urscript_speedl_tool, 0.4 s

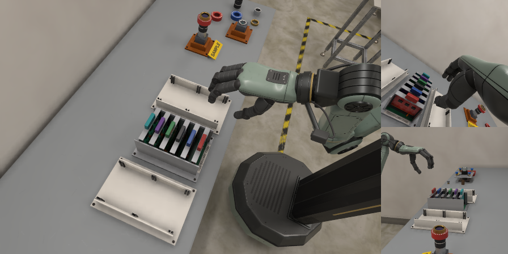R 132 443 312, -38 91 15, -84 -41 34, 60, tips 19 16 149, 27 96 150, 5 96 150, -16 96 146. Camera 698, 8 87 48, 100 -9 0

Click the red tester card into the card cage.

halt
